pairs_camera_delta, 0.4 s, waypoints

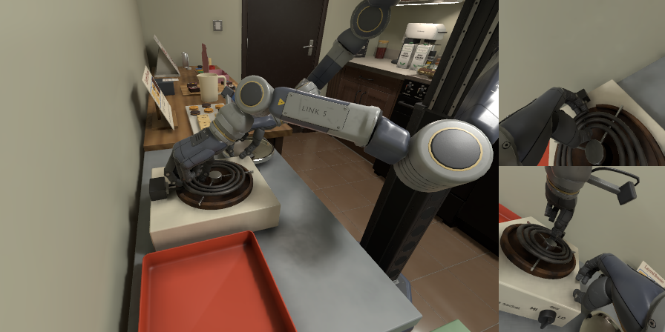R -33 -36 662, -42 81 42, -89 -27 -36, 17, tips 15 32 124, 23 64 125, 6 64 125, -10 40 66, -21 39 60. L -134 27 538, -18 76 62, 94 -6 33, 33, tips 15 -23 124, 24 -71 125, 6 -70 125, -9 -40 60, -21 -40 54. Base. Camera 417, 2 -85 -53

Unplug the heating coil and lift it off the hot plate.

R: position x=+0 y=+6 z=+4 rotation rx=+0.3 ry=+0.2 rz=-0.2 grip=+20 thumb thumb_x=-1 thumb_y=-20 thumb_z=+3 index index_x=+0 index_y=+0 index_z=+0 middle middle_x=+0 middle_y=+0 middle_z=+0 ring ring_x=+0 ring_y=+0 ring_z=+0 little little_x=+0 little_y=+0 little_z=+0 | L: position x=+12 y=-2 z=+5 rotation rx=-0.1 ry=+0.4 rz=+0.4 grip=-16 thumb thumb_x=+2 thumb_y=-30 thumb_z=-10 index index_x=-2 index_y=+17 index_z=-5 middle middle_x=-1 middle_y=+15 middle_z=-5 ring ring_x=+0 ring_y=-1 ring_z=-3 little little_x=+0 little_y=-1 little_z=-2 | base forward=+0 left=+0 turn_left=+0.0
